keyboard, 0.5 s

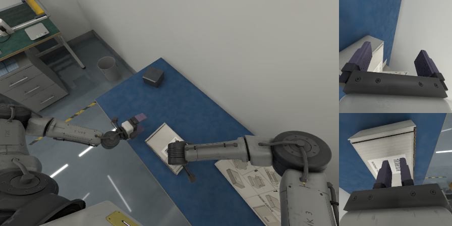R 33 676 79, 2 100 3, -70 3 -71, 21. L -146 660 256, 68 37 63, 27 -93 25, 94. Base. Camera 820, 0 90 43, 100 0 0

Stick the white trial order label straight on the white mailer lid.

R> d66 r26 s50 z67
